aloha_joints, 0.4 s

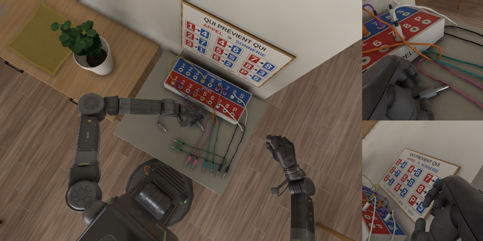R joints 98 46 -123 69 38 52 56, 611 -172 197, 33 72 -60, 25 55 80, 10, tips 17 29 106, 18 65 108, 6 43 74, -10 41 66, -21 39 60. L joints 71 47 -90 95 76 -29 40, 514 99 15, -16 -47 -87, -95 32 0, 11, tips 17 -29 107, 18 -65 108, 6 -43 74, -10 -40 66, -21 -39 60. Torso joints 272. Base. Camera 339 72 1050, 12 10 -99, 64 -77 0
[1.237, 0.819, -1.566, 1.658, 1.324, -0.511, 0.700, 0.11, 0.017, -0.029, 0.107, 0.018, -0.065, 0.108, 0.006, -0.043, 0.074, -0.010, -0.040, 0.066, -0.021, -0.039, 0.060, 1.719, 0.802, -2.152, 1.211, 0.655, 0.904, 0.973, 0.11, 0.017, 0.029, 0.106, 0.018, 0.065, 0.108, 0.006, 0.043, 0.074, -0.010, 0.041, 0.066, -0.021, 0.039, 0.060, 0.272, 0.000, 0.000, 0.000]

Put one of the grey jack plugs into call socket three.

[1.195, 0.789, -1.573, 1.615, 1.306, -0.474, 0.682, 0.11, 0.017, -0.028, 0.107, 0.018, -0.066, 0.108, 0.006, -0.044, 0.075, -0.010, -0.040, 0.066, -0.021, -0.039, 0.060, 1.718, 0.802, -2.152, 1.209, 0.656, 0.905, 0.973, 0.11, 0.017, 0.029, 0.106, 0.017, 0.065, 0.108, 0.006, 0.043, 0.074, -0.010, 0.041, 0.065, -0.022, 0.039, 0.059, 0.271, 0.000, 0.000, 0.000]
